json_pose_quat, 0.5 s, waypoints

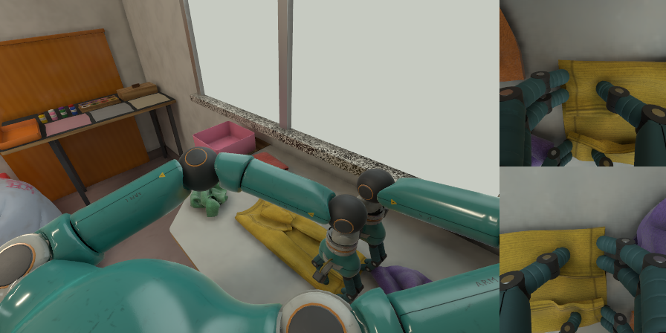R 420 -326 20, -1 0 -100, -58 -81 1, 27, tips 0 -22 145, 12 22 146, -12 22 146. L 327 -268 19, -1 -1 -100, 57 82 -2, 28, tips 0 23 145, 12 -22 146, -12 -22 146. Base. Camera -32 -208 598, 79 26 -56, 27 -96 -8
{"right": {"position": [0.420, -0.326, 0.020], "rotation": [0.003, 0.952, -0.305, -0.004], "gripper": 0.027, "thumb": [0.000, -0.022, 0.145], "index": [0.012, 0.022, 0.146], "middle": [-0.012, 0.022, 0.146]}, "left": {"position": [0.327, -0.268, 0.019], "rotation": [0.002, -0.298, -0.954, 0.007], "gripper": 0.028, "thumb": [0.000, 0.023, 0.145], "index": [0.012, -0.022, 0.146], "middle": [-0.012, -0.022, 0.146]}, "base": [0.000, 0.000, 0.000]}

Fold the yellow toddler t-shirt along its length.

{"right": {"position": [0.423, -0.322, 0.016], "rotation": [0.003, 0.953, -0.304, -0.005], "gripper": 0.000, "thumb": [0.000, 0.003, 0.135], "index": [0.012, 0.001, 0.140], "middle": [-0.012, 0.002, 0.140]}, "left": {"position": [0.330, -0.264, 0.015], "rotation": [0.004, -0.299, -0.954, 0.008], "gripper": 0.000, "thumb": [0.000, -0.002, 0.135], "index": [0.012, -0.001, 0.139], "middle": [-0.012, -0.001, 0.140]}}
